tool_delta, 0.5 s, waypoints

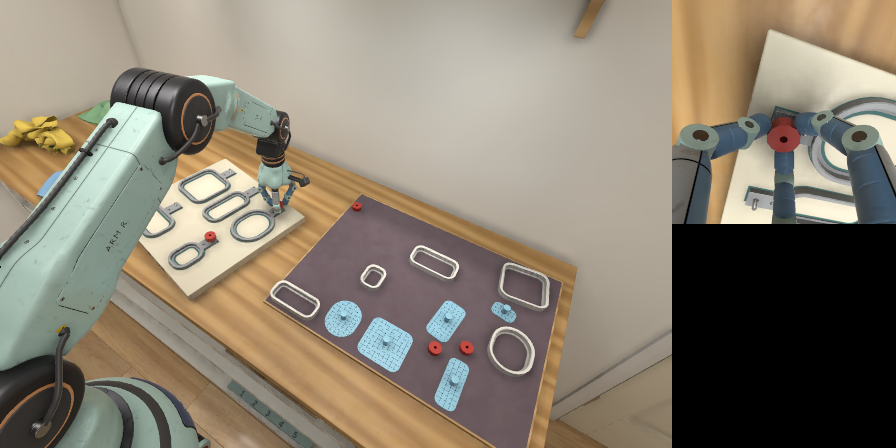R -139 681 723, -1 100 0, -82 -1 -57, 24, tips 0 -21 147, 18 9 147, -17 10 147. Base. Camera 1551, 3 72 69, 100 -4 0

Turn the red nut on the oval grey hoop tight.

R500500500500500632481t500518492i477490486m520488487
